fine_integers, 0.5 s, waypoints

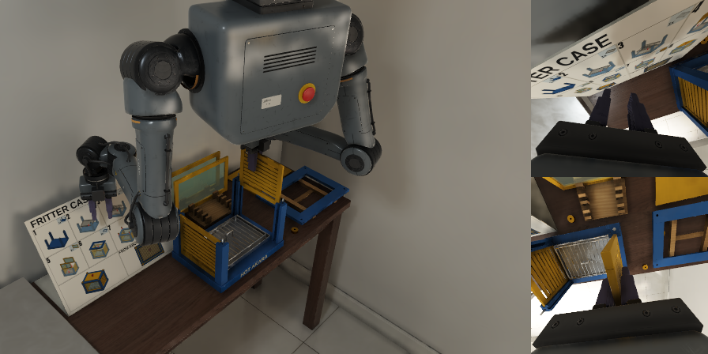R 278 -195 276, 0 0 -100, 25 -97 0, 12. L 310 309 249, 0 0 -100, -34 -94 0, 32. Base. Camera -856 624 1195, 65 -50 -57, -57 -82 7
27784,-19505,27621,-31159,-3995,55,1180,31015,30949,24887,-30929,5456,14,3230,0,0,0

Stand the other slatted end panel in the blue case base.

27825,-19520,19134,-31159,-3981,55,781,31005,30972,24893,-30925,5456,18,3230,0,-2,1
